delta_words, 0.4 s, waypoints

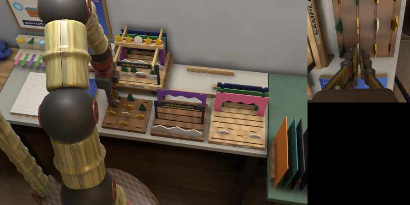R -227 1110 834, 1 100 1, -18 1 -98, 2. Base. Camera 1172, -5 81 59, 100 6 0

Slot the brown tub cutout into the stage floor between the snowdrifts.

R right 25 up 73 near 9 tipaway 0 close 2 B500500500
